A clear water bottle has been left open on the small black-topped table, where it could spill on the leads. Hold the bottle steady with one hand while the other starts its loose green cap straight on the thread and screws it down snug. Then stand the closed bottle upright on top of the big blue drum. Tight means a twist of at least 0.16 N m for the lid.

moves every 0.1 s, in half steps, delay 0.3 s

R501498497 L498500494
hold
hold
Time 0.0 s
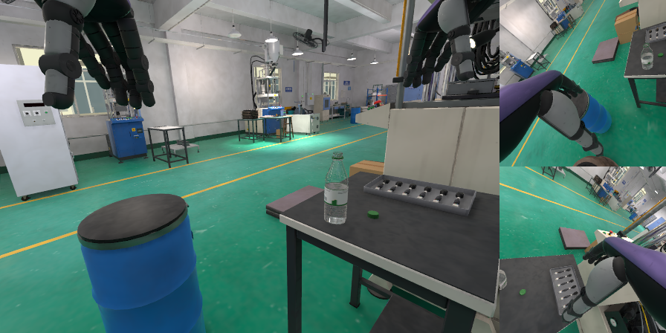C515 R627488415500600500507500600168t526482716i537682718m507683719r478684713l451681680e721462320 L442493347500600500494500400168t526519716i537318718m507317719r478316713l451319680e377489234

hold
R499498496
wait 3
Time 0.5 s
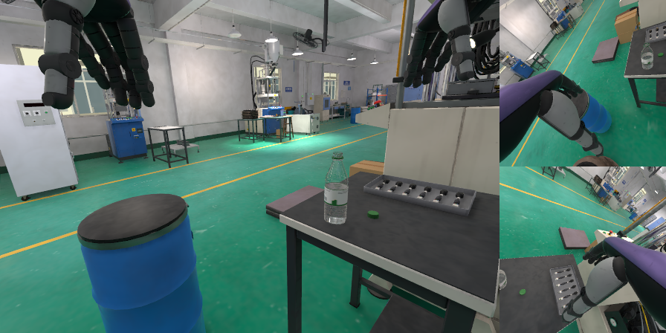C515 R627488415500600500507500600168t526482716i537682718m507683719r478684713l451681680e721462319 L443492347500600500494500400168t526519716i537318718m507317719r478316713l451319680e377489234

hold
hold
R499496496
R498496494
hold
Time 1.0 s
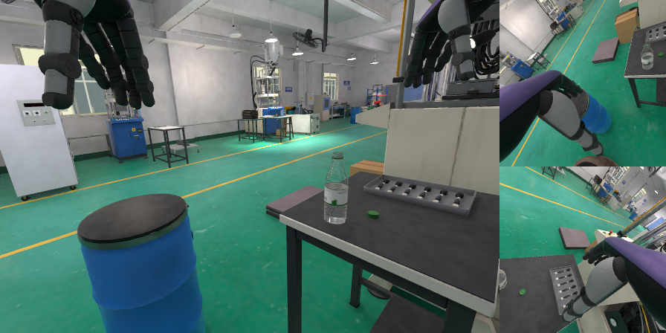C515 R627488415500600500507500600168t526482716i537682718m507683719r478684713l451681680e721462319 L443492347500600500494500400168t526519716i537318718m507317719r478316713l451319680e377489234

hold
hold
hold
Ri501500500r500496501
Ri502500500m501500500r500457500l501482508
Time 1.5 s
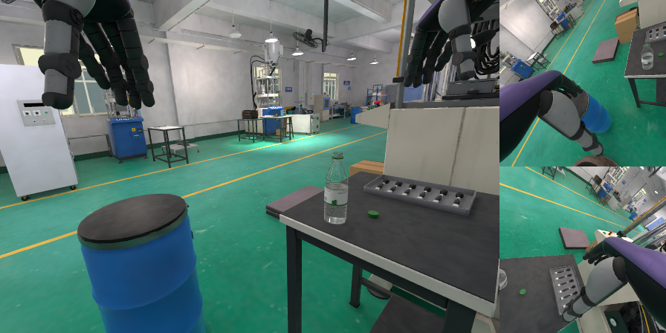C515 R627488415500600500507500600168t526482716i537682718m507683719r478684713l451681680e721462319 L443492347500600500494500400168t526519716i537318718m507317719r478316713l451319680e377489234

Ri504500500m503500500r502405470l507431507
Rm504500500r504400425l512394470
Rr504439408l510414423
Rr502483439l505462426
Rr501499477l500498462
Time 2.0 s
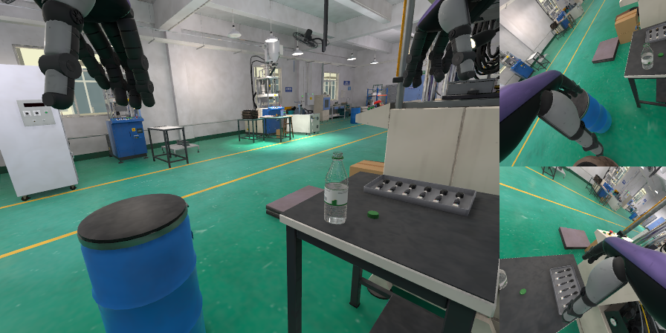C515 R627488415500600500507500600168t526482716i540682718m509683719r479606697l456630691e721462319 L443492347500600500494500400168t526519716i537318718m507317719r478316713l451319680e377489234

Rr500501495l500503489
Rt500505501i501492501m500495500r500500498l501501493 L502502496t500496501i500505501m500505500r500505500l500503502
R492504496500498500500t500512502i501485501m500488500 L507508500501500494500t500489501i500512501m500512500r500512500l500509505
R484514494500496500500t500513501i500486500m500488500r500500499 L516516506502498489500t500489501i500514501m500512500r500512500
R473526492500494500500t500513500i500489500m500488500 L529530517503496483500t500487500i500511500m500512500r500512500l500507504
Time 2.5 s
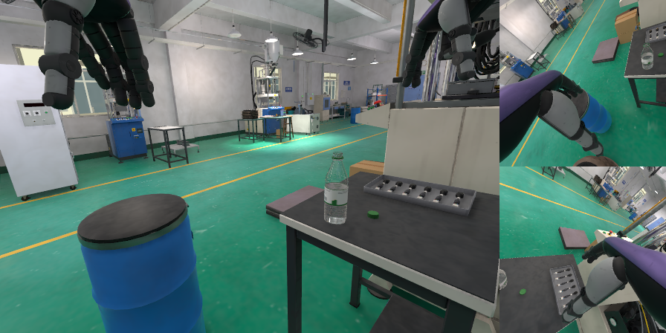C515 R627488415500600500507500600168t526481716i541682718m511683719r482571617l462568609e721462319 L443493347500600500494500400168t526518716i537318718m507317719r478316713l451319680e377489234

R464534491500492500500t500510500i500488500m500488500 L540540523502496479500t500488500i500511500m500512500r500512500l501509504
R462536490500490500500t500512500i500487500m500488500 L549544525503496476500t500487500i500510500m500512500r500512500l501510504
R460538488500490500500t500512500i500488500m500488500 L550546526505494475500t500487500i500510500m500512500r500512500l500511504
R460538488501490502500t500511500i500488500m500488500 L548548528505494472500t500488500i500511500m500512500r500512500l500511503e508548512
R460538488501490502500t500510500i500488500m500488500 L549548529505494472500t500498500i500500499m500501500r500505500l499502501e510558510
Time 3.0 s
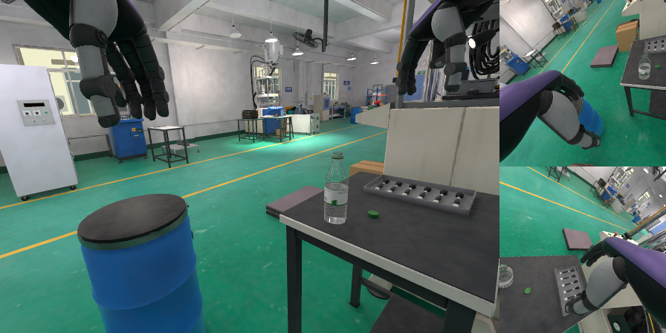C515 R621495413500600500502500600133t526501718i542658719m511663719r483570616l463568605e719465321 L451499352514599502497502400134t527499718i537339720m507337719r478337713l452334687e378498238

R462540490500490500500t500510500i500488500m500488500 L549548529505494472500t500491500i500504500m500502500r500505500l499500499
R462540490500490500500t500510500i500488500m500488500 L552548530505494472500t500501500i501500500l499497498
R460542488499490503500t500510500i500490500m500488500 L551550528505492472500t500491500i500507500m500505500l499499499
R463542489499490503500t500510500i500495500m500489500e487536509 L551548528506492474500t499500500i500503500l498494498
R467542491501490502500t500510500i500497500m500495500e484530509 L552548530508492473500t500493500i500503500m500501500l498494497
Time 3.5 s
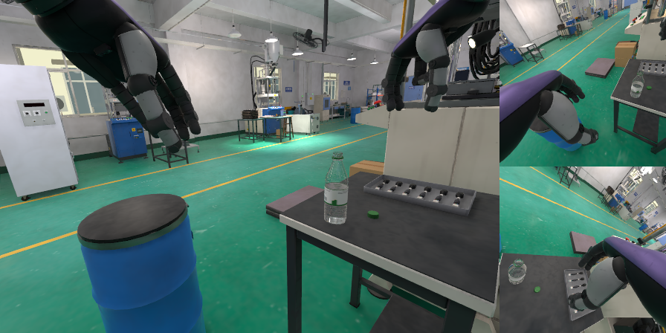C515 R610506411501600500492500600096t526519718i541639719m511644719r483570616l463568605e716471323 L466512362537593506504504400111t527485718i537348719m507347719r478350713l453350693e381517241

R467544491501490502500t500499500m500499500 L552550530505494472500t500502500m500502500l498494498
R467540491501490502500t500501500i500497500m500498500r500500497l500500497 L551546528505494472500l499495498
R473552489498490501500t500503500i500499500r500501500l500500499 L551552525505492472500l500499499
R474554494499490503500t500504500i500499500m500499500r500500499 L550550531508490473500
R475552493501490502500t500506500i500499500m500498500r500501496l501501497 L552552530506492474500
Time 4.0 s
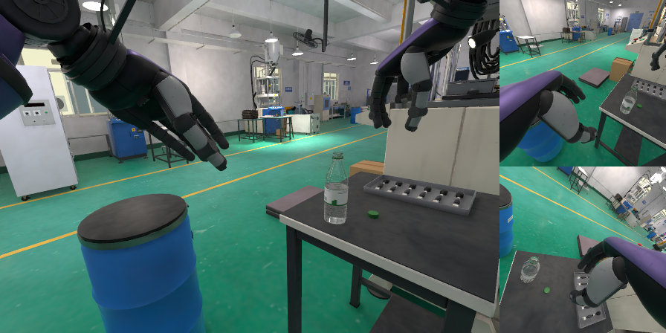C515 R600518409501600500482500598076t526529718i541630719m511632719r483570616l463568605e713477325 L481524371558580511511506401103t526481718i537353719m507351719r478351713l452348692e389538242

R479548490501490502500t500501500i500501500m501500500r500500501l501500501 L554548529505492472500
R481550494501492502500t500501500e497538502 L554548529505492472500
R484554494499492503500m500501500 L554550529505492472500
R485556493499490503500 L557550526503490473500
R487552495501490502500 L559544525503490473500
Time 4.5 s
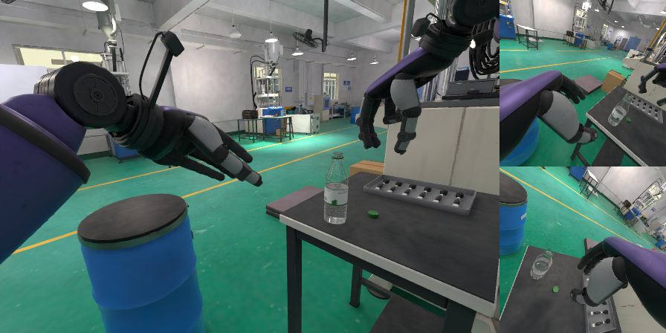C515 R593532408501600500472500596069t527534718i541629719m511630719r483571614l463569603e711487326 L497537381576563518518506402104t526483718i537353719m507352719r478351713l452348691e401561241

R489552495501490502500 L562544523506490474500
R492554496501490502500 L563544525505490472500
R495556496501492502500e501542497 L565544523503490473500
R497556495e501538497 L566542522503492473500
R498554497499498503500e496542498 L566538518505492475500
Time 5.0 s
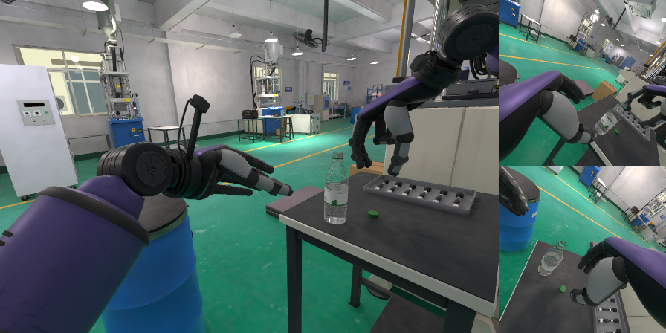C515 R590548407501600500463500593070t527534718i541630719m511630719r483571616l463568604e712495326 L513549389587542525526504403104t526483718i537353719m507352719r478351713l452348691e419582239

R501550497e498540497 L560534517503492483500
R502542499e496532498 L553524514502494492500
R501532497 L546516510
R499524496 L533512509
R501514497 L523508506
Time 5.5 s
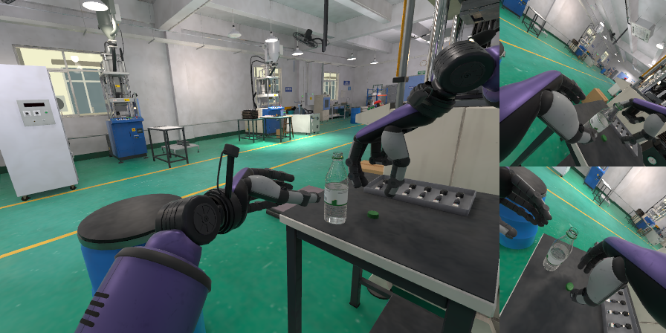C515 R589563407500600499460501592070t527534718i541630719m511630719r483571616l463568604e713504325 L530558396593523530531501405104t526483718i537353719m507352719r478351713l452348691e442599235

R502508499 L513504501
L506500498
hold
hold
hold
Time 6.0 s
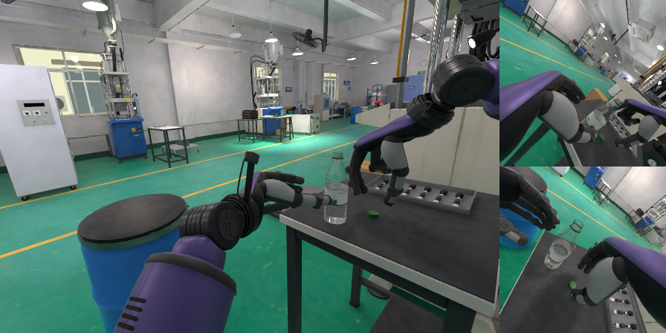C515 R589569407500600500460500592070t527534718i541630719m511630719r483571616l463568604e714508324 L537561398593522531531501405104t526483718i537353719m507352719r478351713l452348691e450603237

hold
hold
hold
L499498496
hold
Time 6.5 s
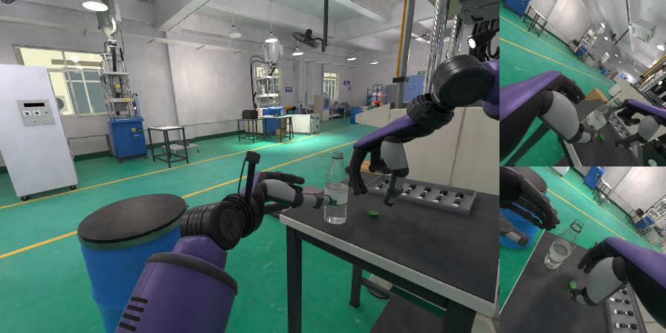C515 R589569407500600500460500592070t527534718i541630719m511630719r483571616l463568604e714508324 L537561398592522531532501405104t526483718i537353719m507352719r478351713l452348691e450604237

hold
L501496497
hold
Rt500501500i500499500m500499500 Lt500499500i500501500m500501500r500501500l500501500
R501502497t500510500i500491500m500491500 L504498499t500491500i500509500m500509500r500509500l500506500
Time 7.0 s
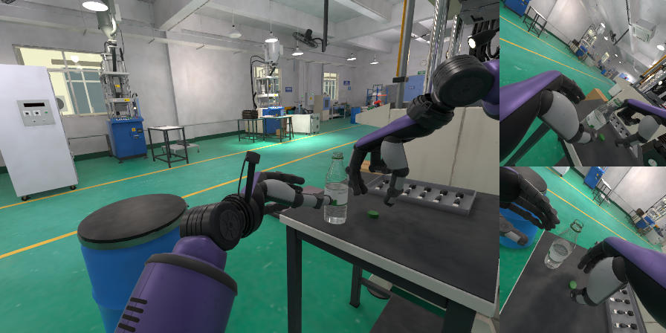C515 R589569407500600500460500592070t527534718i541630719m511630719r483571616l463568604e714508324 L537561398592523531532501405104t526483718i537353719m507352719r478351713l452348691e450604237

R501510497t500503500i500499500m500499500 L514498503t500497500i500502500m500501500r500506500
R502522496t500505499i500498499m500498499r500500496l500501496 L526498506t500489500i500505500m500503500r500506500l500506500
R502530496t500504500i500495500m500495500r500499500l501500500 L537498508t500497500i500504500m500505500r500504500l500505500
R503534498t500504500i500496500m500495500r500500501l500500501 L544496511t500497500m500505500
R502532499t500503500i500496500m500496500 L548494510t499500500i500503500m500505500
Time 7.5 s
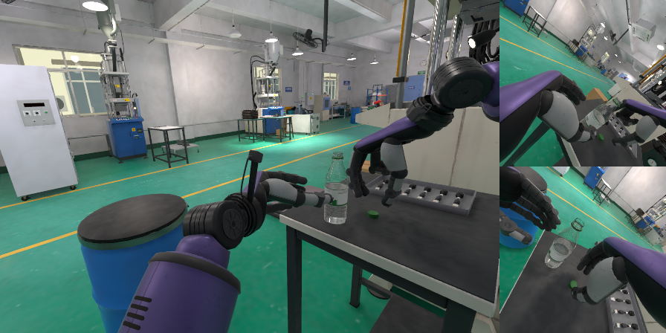C515 R589570407500600500460500592060t527540718i541626719m511626719r483571615l463568604e714508324 L539561398592522531531500405095t527478718i537358720m507356719r478358713l452354691e451604238

R501528497 L547496511t500492499i500504499m500501499
R499524496t500504499i500498500m500498500r500500496l501500497e492516498 L544498511t500501500i500501500m500501500
R501518497t499500500i500501500m500499500r500500499l501500500 L538498510t500501500
R501512497t500503500i500499500m500499500r500500497l501500497 L532498507
R501512497t500498500i500501500m500501500r500500502l500500502 L522498504
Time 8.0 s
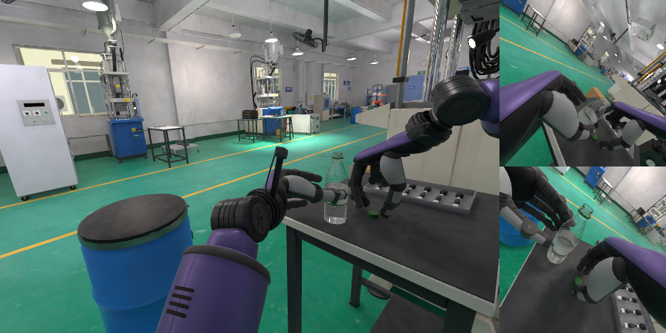C515 R589580407500600499460501592051t527544717i541621719m511621719r483571616l462569604e715514323 L552561402593522531531501405080t526470717i537364719m507362719r478361713l452358691e461606244

R499508498t500502500i500498500m500499500r499500500l501500500 L514498503
Rt500499500i500501500m500501500r500500502l500500502 L506498501
R499502496t500503500i500499500m500499500r500500499l500500499
Rt500503500m500499500r500501495l500501496
Rr500500495l501501495
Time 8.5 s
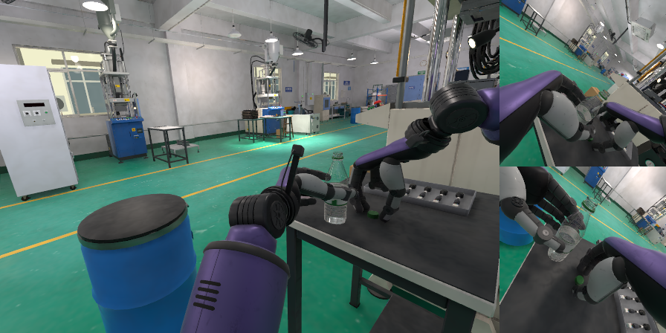C515 R590583407500600500460500592048t527546717i541620719m511620719r482570614l463569603e715515322 L559561404592523531531501405084t526473718i537363720m507362719r478362713l452358691e468608247

Rt500503500i500499500m500498500r500500495l501501496
Ri500499500r500501495l501501496
R499500498l500501496 Lt500499500i500501500m500501500r500501500l500501500
Rt500503499i500498500m500499500r499502497 Lt500495500i500505500m500505500r500505500l500505500
Rt500503499m500499500r499502498 Li500505500
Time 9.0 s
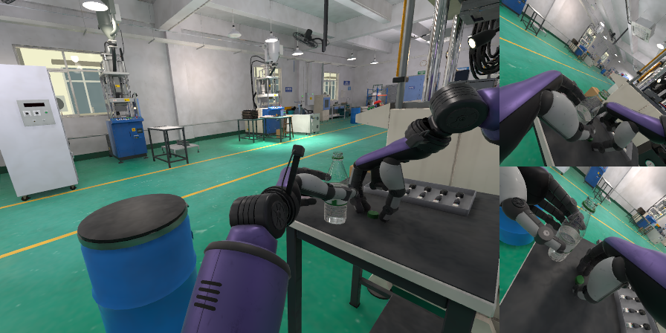C515 R590583407500600499460501592045t526547717i541619719m511618719r483570609l463570598e715515322 L559561404592523531532501405084t526473718i537363720m507362719r478362713l452358691e469608247

Rl501500499 Lt500496500i500505500m500505500r500505500l500505500
Rt500501500m500499500r500501498l501500499 Lt500496500i500505500m500505500r500505500l500505500
Li500505500m500505500r500505500l500505500
Ri500499500l501500499 Lt500496500i500505500m500505500r500505500l500505500
Rt500501500m500499500 Lt500496500i500505500m500505500r500505500l500505500
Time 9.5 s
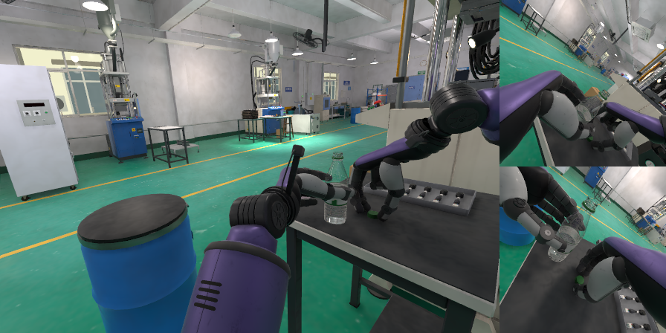C515 R590583407500600500460500592040t527551717i541618719m511617719r482573604l462571595e715515322 L559561404592522531532501405073t526468718i537369720m507368719r478367713l452364691e469608247

Lt500496500i500505500m500505500r500505500l500505500
Ri500499500 Lt500496500i500499500m500505500r500505500l500505500
Rt500501500m500499500 Lt500496500i500498500m500501500r500505500l500505500
Lt500496499i500504499m500501499r500506500l500505500
Ri500499500 Lt500487497i500510498m500503498r500502500
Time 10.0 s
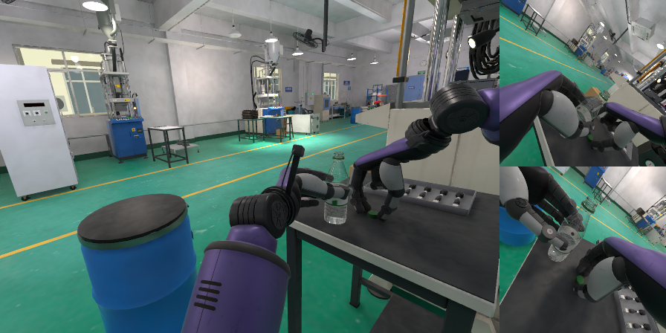C515 R590583407500600500460500592038t527552717i541617719m511616719r483573603l462571594e715515322 L559561404592522531532501405060t527463718i537376720m507376719r478376713l452372691e469608247

Rt500501500i500498500 Lt501479496i499514498m500506498r500503499
Lt501477495m500506498r500504499
R501494497m500499500 Li499512498m500507499r500504499l500501500
R501484497t500501500 Lt501477495i500513497l500502500
R499466498
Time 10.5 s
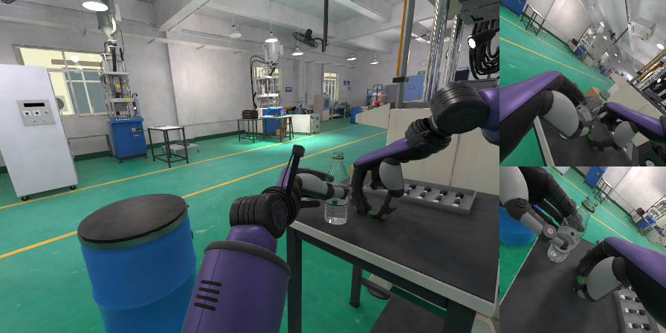C515 R589583407500600500460500592036t527553717i541616719m511615719r483573603l462571594e715515322 L559561404592523531532501405056t527460717i537378719m507377719r478378713l452378691e469608247

R499450498i500499500m500499500
R499436498502492499500t499501501i500496500m500496500r500498512l501497511
R501424497502482499500e496466508
R501416497499474498500t499502500i500496500m500496500e502456506
R499408498497468499500t500504500i500496500m500496500
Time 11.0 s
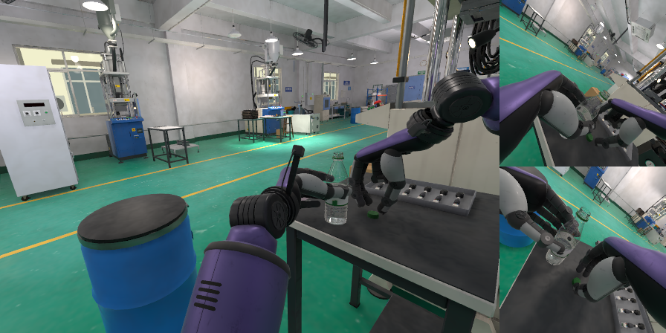C515 R589575407500600500460500591034t527554717i541614719m511614719r483573604l462571594e715513323 L559561404592522531532501405056t527460717i537378719m507378719r478379713l452380691e469608247

R499416498498470501500i500496500m500496500
R502454499499484503500i500496500m500496500
R502488499t500503500i500496500m500496500
Rt500503500i500496500m500496500
Rt500504500i500496500m500496500
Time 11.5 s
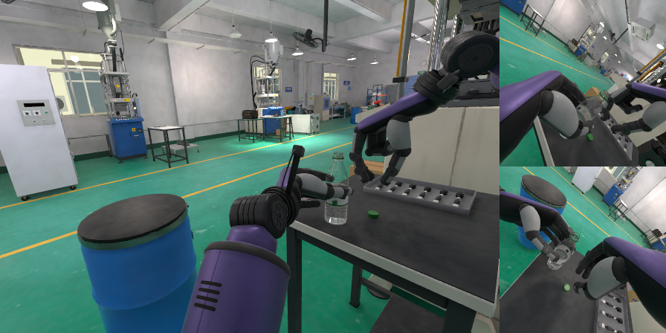C515 R589554407501600501438500578023t526558717i541607719m511607719r483571615l463568605e717501324 L559561404592522531532501405056t527460717i537378719m507378719r478379713l452380691e469608247

R501496497500500500500t500504500i500496500m500496500
Rt500504500i500496500m500496500
Rt500504500i500496500m500496500
R501498497t499504500i500495500m500496500
Rt499504500i500495500m500496500
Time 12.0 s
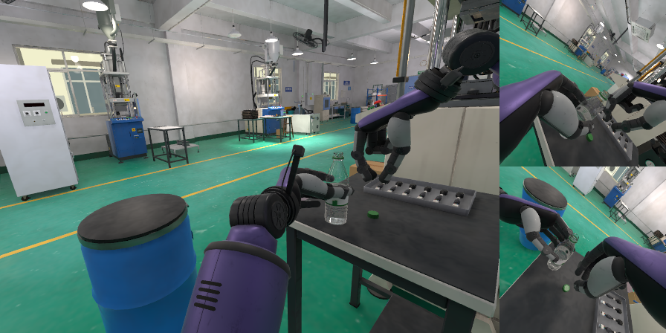C515 R590554407500600500438500578012t527563717i541601719m511600719r483571615l463568605e718501324 L559561404592523531532501405056t527460717i537378719m507378719r478379713l452380691e469608247

Rt500504500i500495500m500496500
Rt500497500i500504500m500504500
R501504497t500487500i500514500m500514500
R501510497t500479500i500520500m500517499
R501520497t500481500m500519500
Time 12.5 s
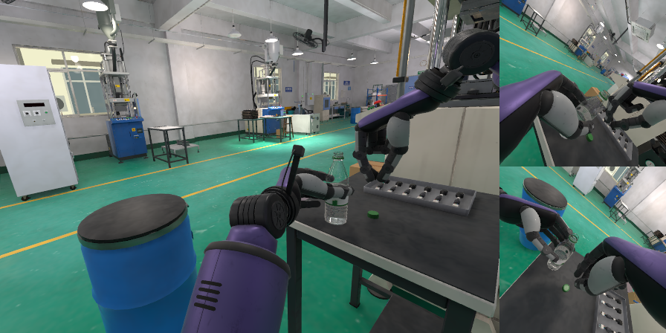C515 R590554407500600500438500578000t526569718i542594719m511594719r483571615l463568605e718501324 L559561404592523531532501405056t527460717i537378719m507378719r478379713l452380691e469608247

R500528500i500511500m500512501
R500534500i500506500
R502536499
R501536497 Lt500477495
R502534499
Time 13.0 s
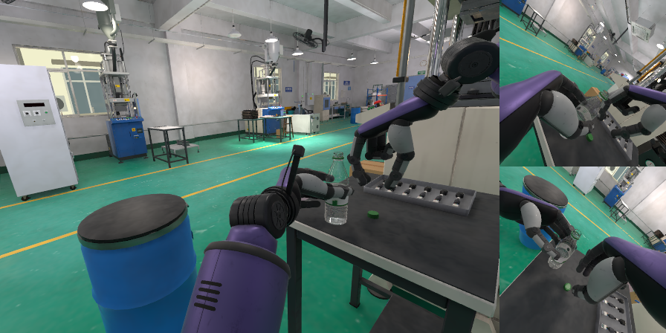C515 R590559407500600500438500578045t526546717i541617719m511618719r483571615l463568605e718503323 L559561404592523531532501405056t527460717i537378719m507378719r478379713l452380691e469608247

R502534499
R502536499e492524498
R501536497e490522500
R501534497
R499534498
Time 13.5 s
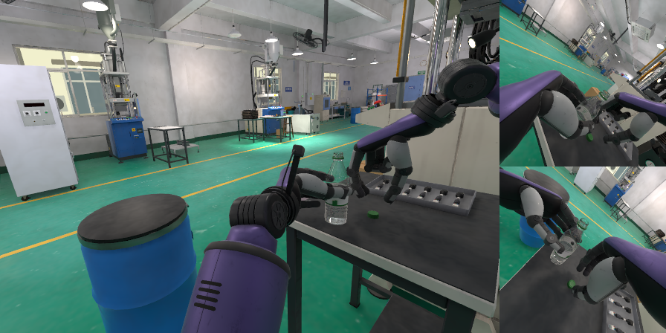C515 R590570407500600500438500578047t526545717i541619719m511619719r483571615l463568605e718509322 L559561404592523531532501405056t527460717i537378719m507378719r478379713l452380691e469608247

R500530500
R501524497
R501520497
R501518497
R501514497
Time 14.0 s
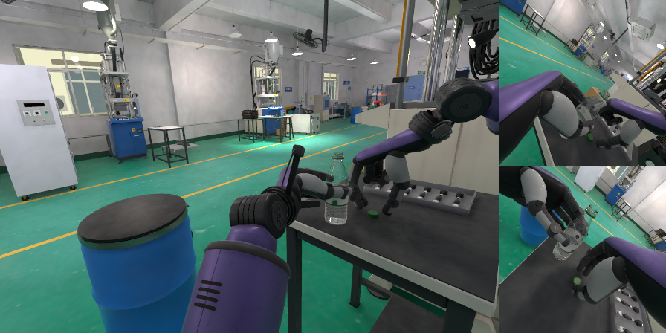C515 R590580408500600500438500578047t526545717i541619719m511619719r483571615l463568605e718514322 L559561404592523531532501405056t527460717i537378719m507378719r478379713l452380691e469608247

R498508497
R499506498
R501506497
R501506497
hold
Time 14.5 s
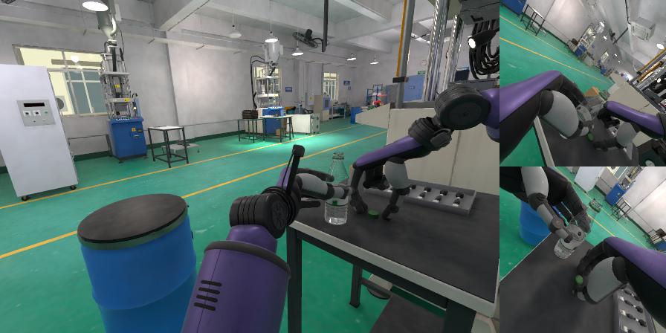C515 R590583408500600500438500578048t526545717i541619719m511619719r483571615l463568605e718516321 L559561404592523531532501405056t527460717i537378719m507378719r478379713l452380691e469608247

hold
R501504497
R501502497t501505500i500497500m500496499
Rt501506500i500496500m500495500
Ri500495500m500495500 Lt499478495r501504499
